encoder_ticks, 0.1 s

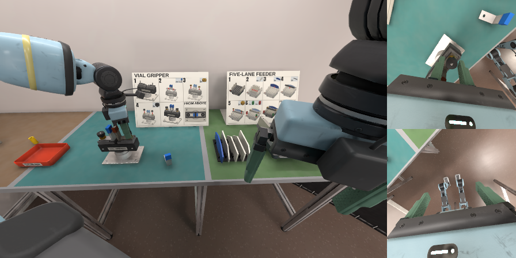R joints 132 21 -63 114 -66 113 -79, 359 -66 1085, 0 0 -100, 0 -100 0, 110. L joints 3 130 16 103 122 -67 161, 479 416 953, 0 0 -100, -66 -75 0, 33. Torso joints 355. Base. Camera 212 33 1269, 74 30 -61, 37 -93 0
3554,2286,1330,3346,1299,3329,1147,110,2078,3525,2232,3223,3437,1281,3876,33,355,0,0,2048

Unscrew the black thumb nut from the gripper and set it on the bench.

3555,2285,1329,3346,1299,3329,1147,110,2073,3516,2245,3223,3427,1272,3809,40,355,0,0,2048
